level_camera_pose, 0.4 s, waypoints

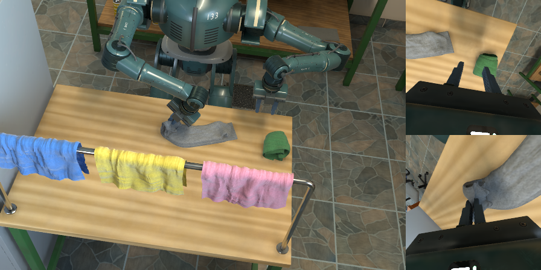R -15 1345 1105, -39 89 25, 74 46 -49, 6. L 309 1250 1092, 0 100 0, 99 0 -12, 44. Base. Camera 2210, 6 79 61, 100 -7 0
R496836526461589525574546451006 L577812523500600500599500488044 B500500500

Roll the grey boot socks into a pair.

R501838524445578530568563462007 B500499501
